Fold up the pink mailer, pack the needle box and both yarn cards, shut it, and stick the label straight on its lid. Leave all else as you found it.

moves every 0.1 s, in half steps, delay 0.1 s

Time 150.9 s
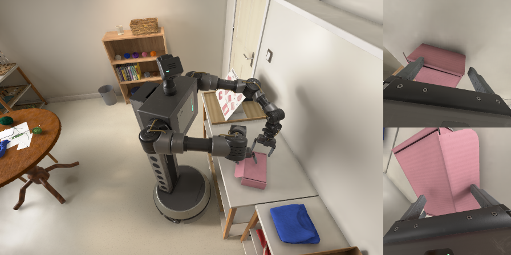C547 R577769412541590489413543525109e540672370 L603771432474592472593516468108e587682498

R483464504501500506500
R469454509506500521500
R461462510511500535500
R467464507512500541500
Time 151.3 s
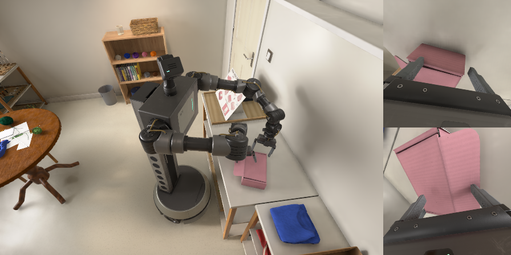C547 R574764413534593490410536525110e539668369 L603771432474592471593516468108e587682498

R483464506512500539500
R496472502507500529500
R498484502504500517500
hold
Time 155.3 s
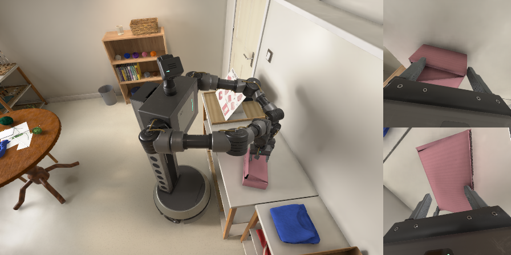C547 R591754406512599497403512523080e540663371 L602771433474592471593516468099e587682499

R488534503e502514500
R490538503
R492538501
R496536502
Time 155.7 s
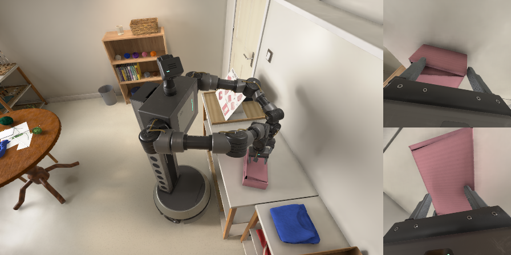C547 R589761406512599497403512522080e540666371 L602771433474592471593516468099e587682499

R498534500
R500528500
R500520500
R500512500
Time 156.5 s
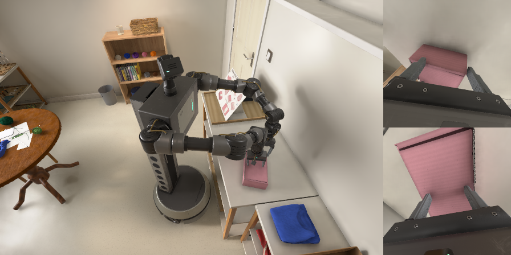C547 R588767407512599497403512522080e540671371 L602771433474592471593516468099e587682499

R500484500
hold
R502500500
hold
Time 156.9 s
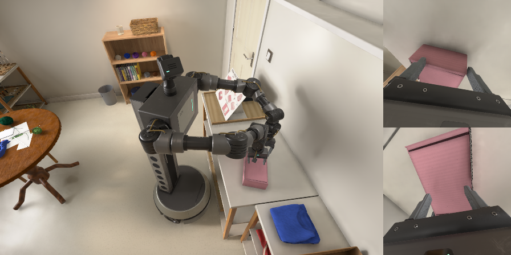C547 R588761407512599497403512522080e540667370 L602771433474592471593516468099e587682499

R500490498499500494500 L499494506e501486510
R499474494496500483500 L499466514
R495460487494500477460 L504438524501498488460
R489454485494500475460 L512426537503494472460
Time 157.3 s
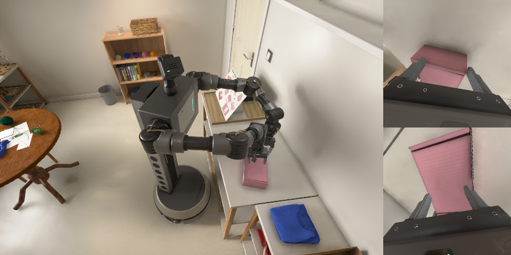C547 R589759406517598496404518522080e539665368 L602769434475593472593515468099e587679501

R488456483495500473460 L534430545502488454460
R486460479495500473467 L557442550504484438460
R484466474495500473500e489466469 L575454552505480430460
R483470468495500473500 L586464550503480428464
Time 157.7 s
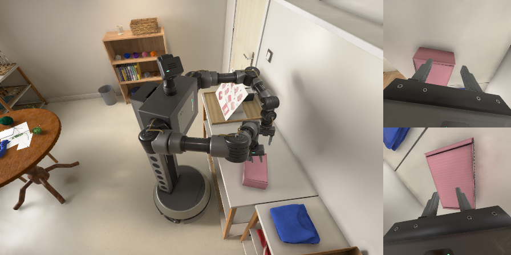C547 R586750402535593492409536521034e537658359 L609755442506596473596487475062e587670517

R481472468492500475500 L590470549503480428500e495492536
R479474466492502475500 L593470551505480426500
R484478474496500480500 L591468553505480426500
R491490487497500490500 L589468553503480426500
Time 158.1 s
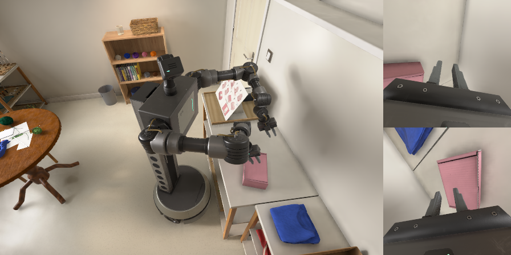C547 R582744396552584488418554519030e535652354 L627748453556580480580441487026e585668525

L568474543504482442500e497522512
L536486526
L509496507501498490500
hold
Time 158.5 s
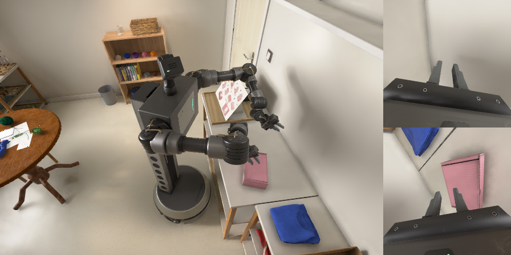C547 R582742395556582487420558518030e535651353 L640742461584554489553416494026e584672528

R498500498
hold
L502502500
B500500496
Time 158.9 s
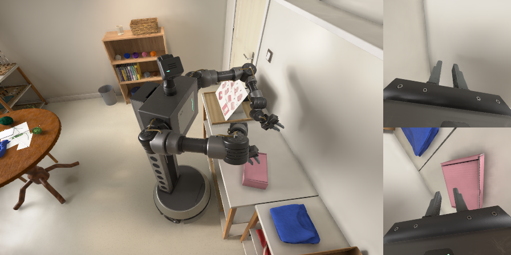C547 R581742394556582487420558518030e535651353 L640742461584553489552415494026e584672528

B500500485
B500500470
R498500496 L499498494 B500500455
R499500494 L499500492 B500500444
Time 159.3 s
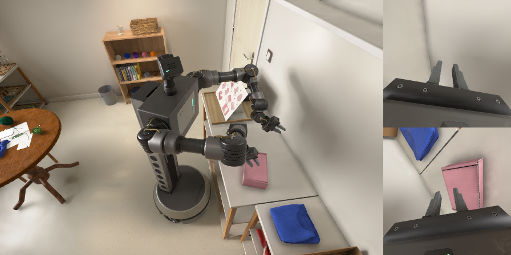C547 R579742389555582484421557522030e530651350 L641742453584553485552415491026e588672522

L499500494 B500500435
R498500498 L498500498 B500500430
B500500430
B500500432
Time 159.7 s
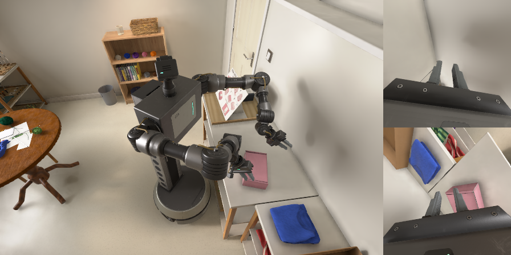C547 R565742365551582474427557536030e510651336 L638742416579553469549415481026e599672495

B500500439
B500500448
B500500461
B500500475
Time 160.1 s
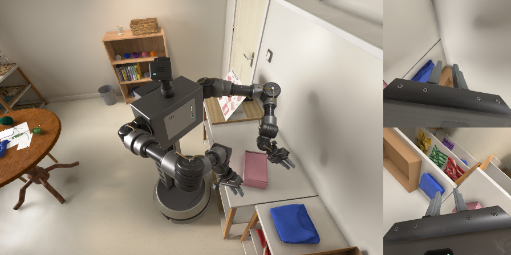C547 R548742346546582465435557549030e488652328 L629742382572553455545415472026e605672467

R502498504 L502500504
R504498504 L503500506
hold
hold
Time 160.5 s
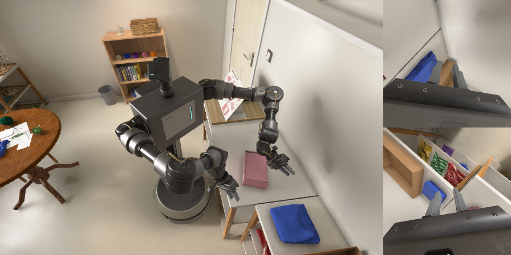C547 R543742342544582463437557552030e483651326 L626742375570553452544415470026e606672460

hold
hold
hold
hold
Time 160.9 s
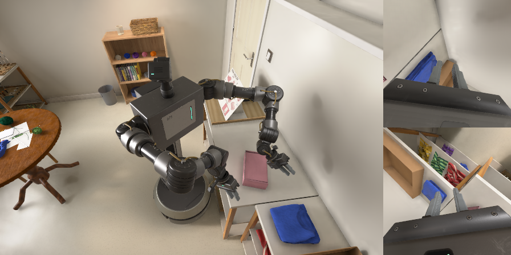C547 R543742342544582463437557552030e483651327 L626742375570553452544415471026e606672461

Le502506504
Le502532520
Le499562536
Le494576542
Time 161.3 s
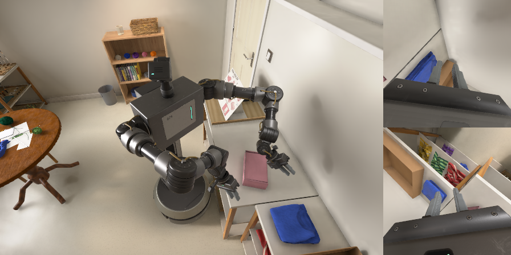C547 R543742342544582463437557552030e483651327 L626742375570553452544415470026e606675462

Le492574539
Le488574537
Le483574532
Le481572530
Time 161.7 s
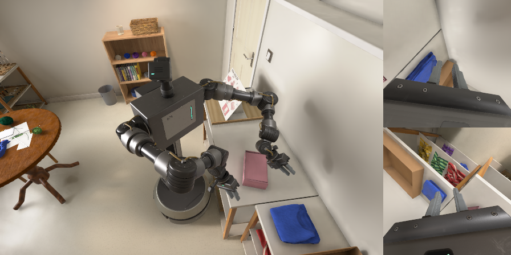C547 R544742342544582463437557552030e483651327 L626743375570553452544415470026e605690470

Le477568526
Le474568522
Le472566519
Le468566517
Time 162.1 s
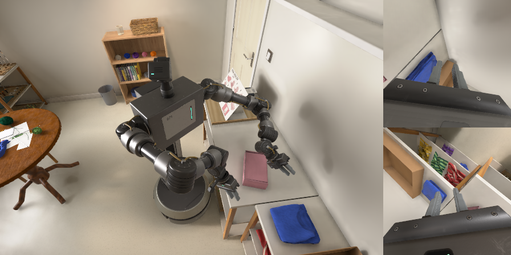C547 R543742342544582463437557552030e483651327 L626743375570553452544415470026e600705475

Le465564513
Le463560508
Le463556504
Le464554502
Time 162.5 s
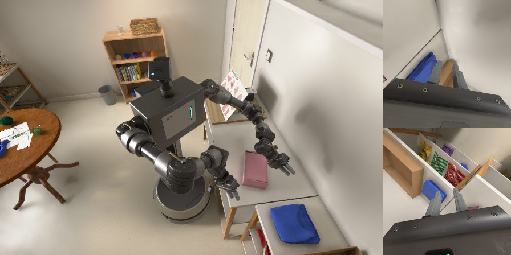C547 R543742342544582463437557552030e483651327 L626743375570553452544415470026e593719478

Le460552498
Le458548494
Le461542490
Le459542486
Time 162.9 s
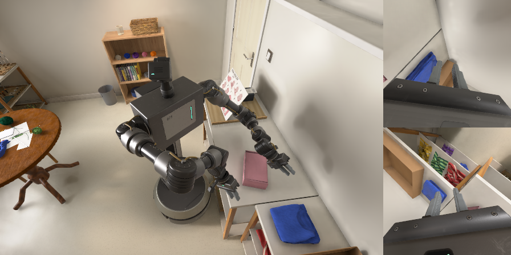C547 R544742342544582463437557552030e483651327 L626743375570553452544415470026e584731477

Le458540482
Le460534480
Le475520486
hold
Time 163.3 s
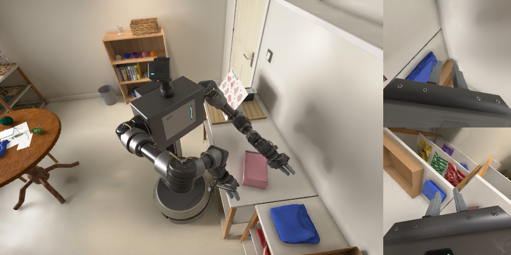C547 R543742342544582463437557552030e483651327 L626743375570553452544415471026e574740474

hold
L518494558515486515500
L531490620529474533500
L534488650525476537500
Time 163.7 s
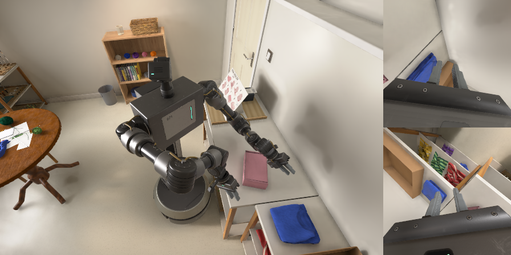C547 R544742342544582463437557552030e483651327 L628742379569557456548418469026e571742472

L532488650509484529500e432536455
L530488648496490518500
L532488650487492509500
L531488654484492496500
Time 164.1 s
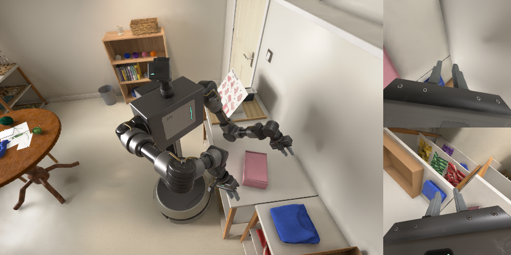C547 R543742342544582463437557552030e483651327 L634739409560574469567433469026e555751461

L529488654483488486500
L527488653490478475500
L526492651497468470500
L519494630503464470500
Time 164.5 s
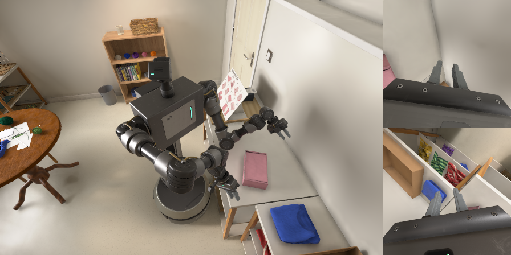C547 R543742342544582463437557552030e483651327 L640737440568565466564425483026e545749443

L516494608507464473500
L513492596508464475500e492468439
L510494601508460475500e500448418
L508498623509446469500e491468449
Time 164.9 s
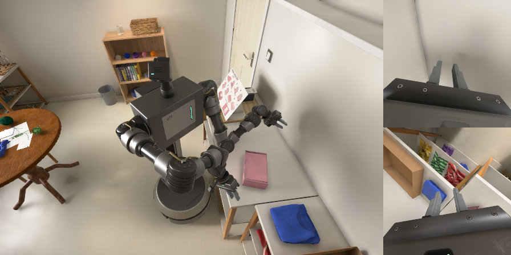C547 R543742342544582463437558552030e483651327 L644735464585551485551414495026e542744431

L506498649513434465500e487494485
L502494661513426469500
L498494665512420475500
L491498660512420483500
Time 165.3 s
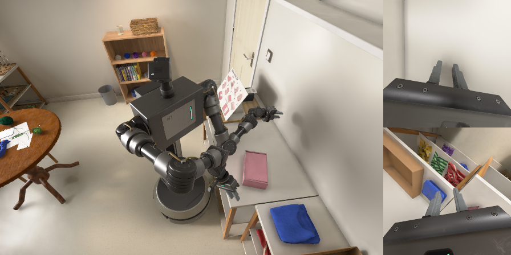C547 R543742342544582463437558552030e483651327 L645734492591531527531405506026e543740424

L485498659513420489500e578464508
L481498657513424495500e592462523
L481498659513426495500e598468546
L479498655513434491500e594478567
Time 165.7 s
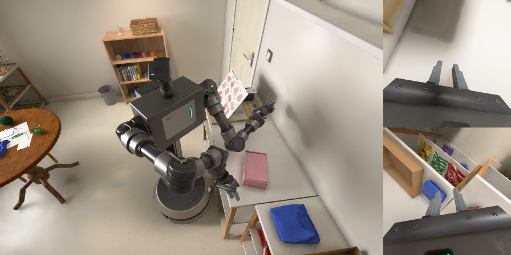C547 R543742342544582463437557552030e483651327 L643734524566520573518402510026e557734427

L477498654511440487500
L477498653510444485500
L479496651507450487500
L480498641503460492500
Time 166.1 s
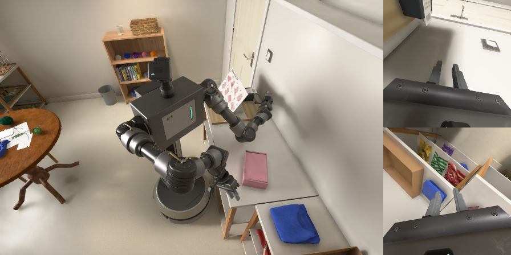C547 R543742342544582463437557552030e483651327 L639734556530509595506400508026e575730444

L483500617500470496500
L489500575500482498500e536474564
L495498532500492500500e519484528
L497498508
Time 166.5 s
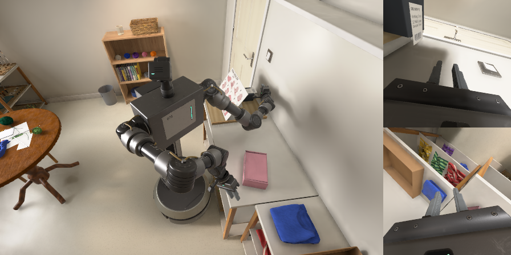C547 R544742342544582463437558552030e483651327 L636734579509507599500400507026e587725463

hold
hold
hold
hold
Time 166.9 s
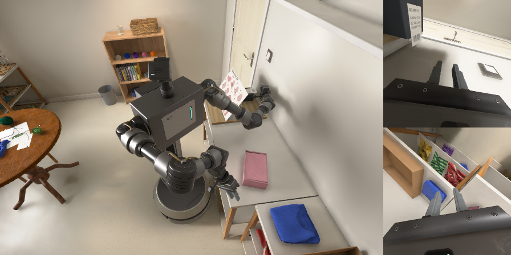C547 R543742342544582463437557552030e483651327 L635734581507507600500400507026e588724464

L500498500
hold
L502496502
hold
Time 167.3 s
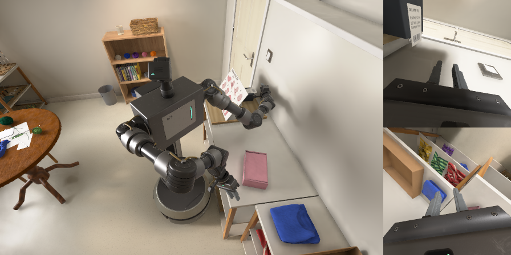C547 R543742342544582463437557552030e483651327 L636734581507507600500400507026e588724464

hold
hold
hold
R500506500e500506500 L500506500e500506500
R500520500e500520500 L500520500e500520500
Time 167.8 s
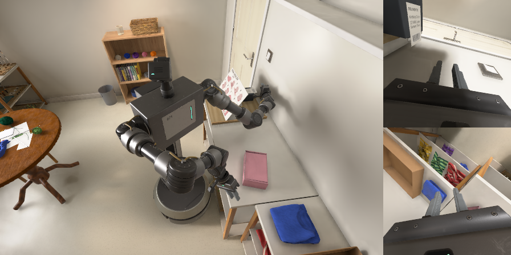C547 R543742342544582463437557552030e483651327 L636734581507507600500400507026e588724465

R500536500e500536500 L500538500e500536500
R500550500e500548500 L500550500e500546502
R500558500e502556500 L500556500e498550502
R500554500e500554500 L500552500e498548502
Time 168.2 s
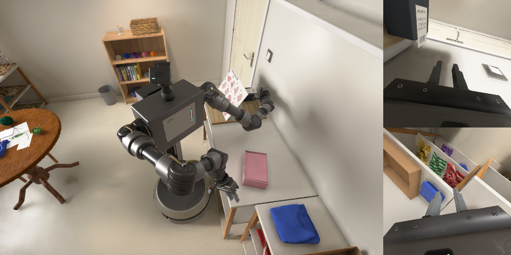C547 R544749342544582463437557552030e483658327 L636741581507507600500400507026e588730465

R500544500e500546500 L500546500e500544500
R498542500e500542500 L498542500e500544500
R498542500e500542500 L498540500e500544500
R500536500e498538500 L500534500e502540498
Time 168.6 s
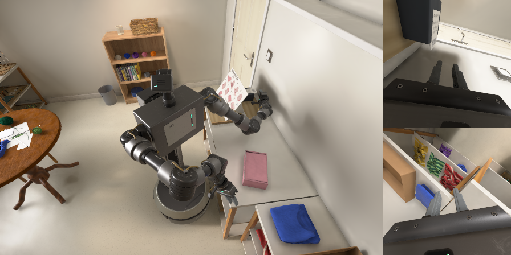C547 R543760342544582463437557552030e483669327 L636752581507507600500400507026e588740465

R500524500e498528500 L500526500e504532498
Le502518498
hold
L498498500
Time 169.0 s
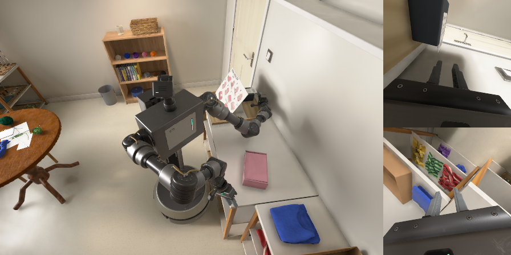C547 R544765342544582463437557552030e483674327 L636757581507507600500400507026e588747465

hold
hold
L503518530503494490500
L504534561504490480500
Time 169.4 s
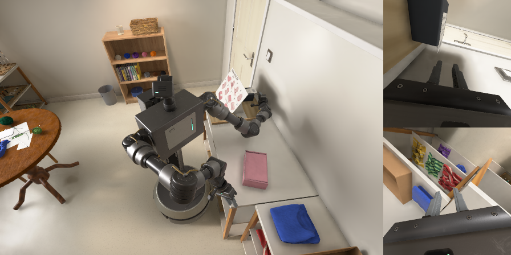C547 R543765342544582463437557552030e483674327 L636757581507507600500400507026e588746465

L503538575504492484500
L502534566
L501522554
L500512544
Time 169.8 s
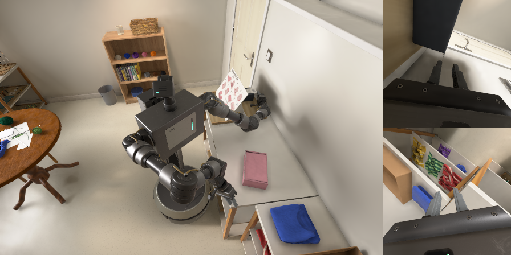C547 R544765343544582463437558552030e483674327 L636764595502504600491401504026e590746480

L500506540
L501506536
L501502530
L500502522
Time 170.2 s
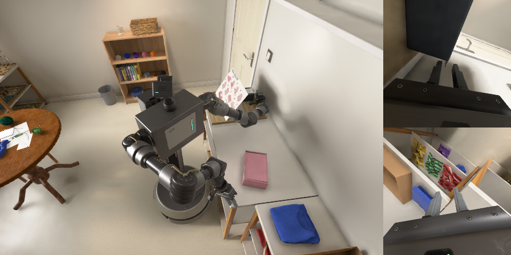C547 R543765342544582463437557552030e483674326 L637766603502504600491401504026e590745490

L499498514
L499500508
hold
hold
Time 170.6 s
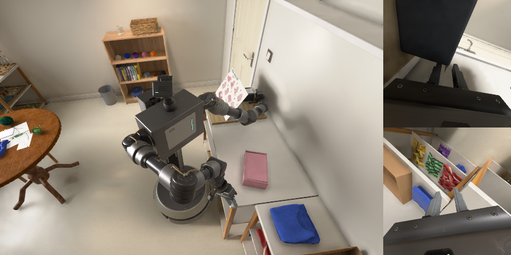C547 R543765342544582463437557552030e483674327 L637766607502504600491401504026e590744493

hold
L500498500500500500474
hold
hold
hold
